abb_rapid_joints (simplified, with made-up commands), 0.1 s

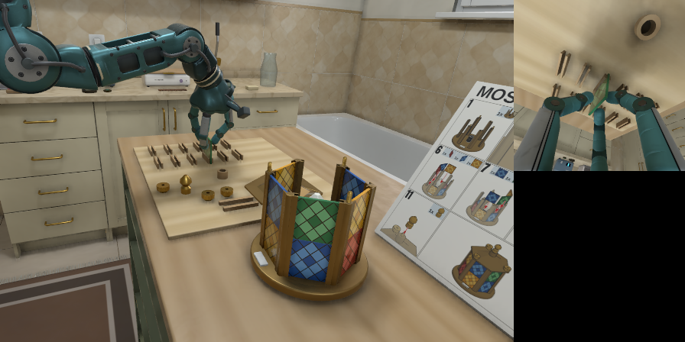R joints 9 4 100 7 -62 -163, 487 -9 64, 11 29 -95, -94 35 0, 22, tips 0 -19 153, 17 10 153, -17 10 152. Torso joints 812. Base. Camera -6 -637 324, 68 63 -39, 70 -71 7
MoveAbsJ [9.0,3.8,100.4,6.5,-61.5,-162.8], v10, fine, tool0;
g_MoveTo 22.4;
Set_thumb [0.0,-19.3,152.8];
Set_index [17.0,9.8,152.5];
Set_middle [-17.0,9.8,152.3];
Set_torso [812.1];
Set_base [0.0,0.0,0.0];

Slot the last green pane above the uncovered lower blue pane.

g_MoveTo 16.5;
Set_thumb [0.0,-13.3,152.8];
Set_index [13.0,6.8,152.5];
Set_middle [-13.0,7.8,152.3];
